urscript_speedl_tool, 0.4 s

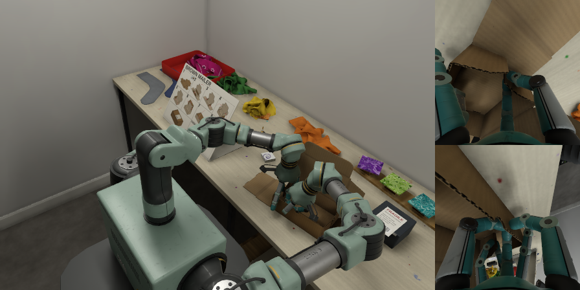R 288 938 790, -28 94 21, -92 -32 22, 0, tips 0 -7 131, 10 5 131, -5 2 131. L 291 946 886, 7 100 6, -41 -3 91, 67, tips 0 7 145, 90 -60 131, -8 -5 146. Base. Camera 984, 2 63 77, 100 -3 0

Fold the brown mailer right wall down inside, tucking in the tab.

speedl(in_tool([0.059, -0.004, -0.009, 0.03, -0.09, 0.21]), a=5) # right
rq_move(255) # right
set_thumb([0.000, 0.000, 0.000]) # right
set_index([0.000, 0.000, 0.000]) # right
set_middle([0.000, 0.000, 0.000]) # right
speedl(in_tool([0.015, -0.059, -0.003, 0.03, -0.01, 0.22]), a=5) # left
rq_move(162) # left
set_thumb([0.000, 0.000, 0.000]) # left
set_index([0.000, 0.000, 0.000]) # left
set_middle([0.000, 0.000, 0.000]) # left
set_base([0.000, 0.000, 0.000])
